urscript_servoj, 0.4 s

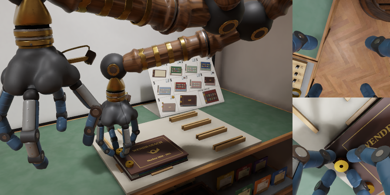R joints -11 42 -70 57 39 -77 -117, 573 203 60, 0 0 -100, -100 -2 0, 34, tips 0 -27 178, 27 0 179, 0 27 178, -27 0 179. L joints -47 51 117 136 -45 -102 -28, 347 429 269, 0 -1 -100, -43 -90 1, 114, tips 0 67 179, 66 0 179, 0 -66 179, -66 0 179. Torso joints 554. Base. Camera -116 474 506, 82 -45 -34, -49 -87 -2
servoj([-0.1936, 0.7266, -1.2214, 0.9870, 0.6883, -1.3453, -2.0363]) # right
rq_move(211) # right
set_thumb([0.000, -0.027, 0.178]) # right
set_index([0.027, 0.000, 0.179]) # right
set_middle([0.000, 0.027, 0.178]) # right
set_ring([-0.027, 0.000, 0.179]) # right
servoj([-0.8235, 0.8972, 2.0362, 2.3689, -0.7924, -1.7799, -0.4963]) # left
rq_move(107) # left
set_thumb([0.000, 0.067, 0.179]) # left
set_index([0.066, 0.000, 0.179]) # left
set_middle([0.000, -0.066, 0.179]) # left
set_ring([-0.066, 0.000, 0.179]) # left
set_torso([0.554])
set_base([0.000, 0.000, 0.0000])

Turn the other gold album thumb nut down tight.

servoj([-0.1629, 0.7886, -1.3721, 0.9872, 0.8053, -1.2890, -2.7963]) # right
rq_move(221) # right
set_thumb([0.000, -0.023, 0.178]) # right
set_index([0.022, 0.000, 0.179]) # right
set_middle([0.000, 0.023, 0.178]) # right
set_ring([-0.022, 0.000, 0.179]) # right
servoj([-0.8242, 0.8970, 2.0382, 2.3677, -0.7909, -1.7781, -0.4957]) # left
rq_move(106) # left
set_index([0.067, 0.000, 0.179]) # left
set_torso([0.555])
set_base([0.000, 0.000, -0.0002])
